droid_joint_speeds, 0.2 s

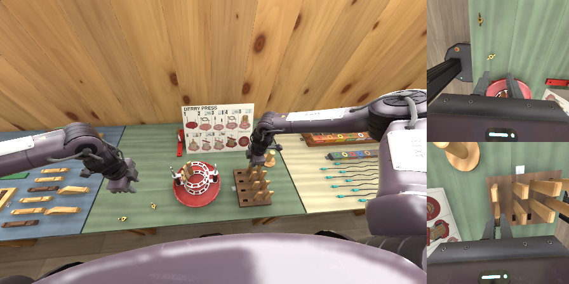R joints 95 42 -127 95 -56 0 54, 470 -241 134, 0 -1 -100, -100 3 0, 9. L joints 110 66 -127 122 -69 -4 51, 377 284 221, 1 0 -100, 100 -3 1, 34. Torso joints 892. Base. Camera 131 -7 776, 61 -6 -79, -10 -99 0

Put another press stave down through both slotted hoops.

[0.21, 0.11, 0.08, 0.19, -0.21, 0.06, 0.05, 1.00, 0.00, 0.01, 0.00, 0.01, 0.00, 0.00, 0.00, 0.69, 0.000, 0.000, 0.000, 0.00]
